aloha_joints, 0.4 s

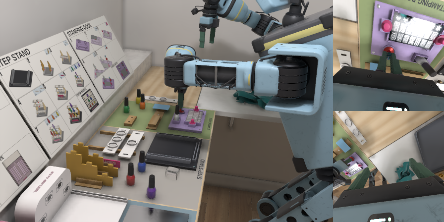R joints 119 46 -66 92 92 -115 47, 528 -290 264, -1 0 -100, 0 -100 0, 110. L joints 112 8 -94 81 -95 84 91, 515 -18 47, 0 -1 -100, -30 96 -1, 12. Torso joints 394. Base. Camera -77 1273 622, 42 -82 -39, -88 -47 5
[1.951, 0.134, -1.637, 1.406, -1.663, 1.467, 1.580, 0.11, 2.076, 0.804, -1.150, 1.610, 1.610, -2.009, 0.820, 1.00, 0.394, 0.000, 0.000, 0.000]

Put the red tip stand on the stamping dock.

[1.951, 0.134, -1.637, 1.406, -1.663, 1.468, 1.580, 0.23, 2.076, 0.804, -1.150, 1.610, 1.610, -2.009, 0.820, 1.00, 0.394, 0.000, 0.000, 0.000]
